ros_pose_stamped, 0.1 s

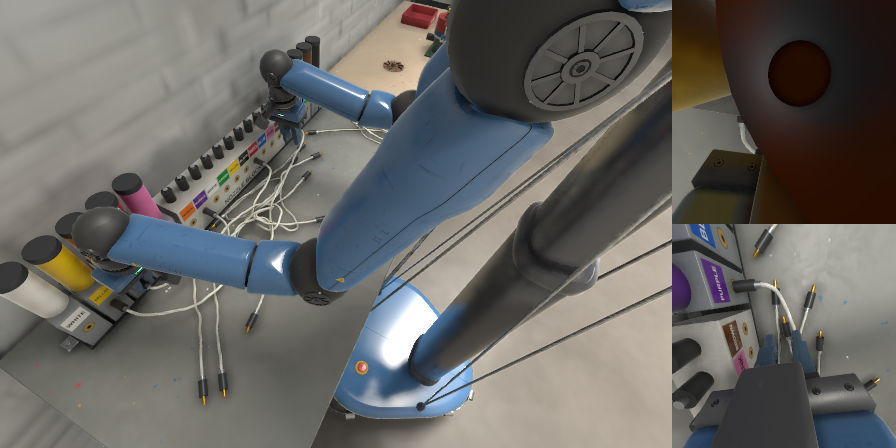R 537 -149 933, 1 -20 -98, -100 -9 1, 24. L 559 381 906, 26 1 -97, 3 -100 0, 14. Base. Camera 98 460 1507, 25 -55 -80, -88 -48 5
right_pose: {position: {x: 0.5369, y: -0.1487, z: 0.9328}, orientation: {x: 0.736, y: -0.669, z: 0.071, w: 0.070}}
right_gripper: {position: 0.0243}
left_pose: {position: {x: 0.5585, y: 0.3808, z: 0.9061}, orientation: {x: -0.991, y: -0.016, z: -0.132, w: 0.002}}
left_gripper: {position: 0.0142}
base: {forward: 0.0000, left: 0.0000, turn_left: 0.000}

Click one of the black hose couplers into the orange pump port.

right_pose: {position: {x: 0.5358, y: -0.1486, z: 0.9336}, orientation: {x: 0.736, y: -0.669, z: 0.072, w: 0.069}}
right_gripper: {position: 0.0193}
left_pose: {position: {x: 0.5540, y: 0.3799, z: 0.9063}, orientation: {x: -0.992, y: -0.015, z: -0.129, w: 0.001}}
left_gripper: {position: 0.0292}
base: {forward: -0.0003, left: 0.0000, turn_left: 0.001}
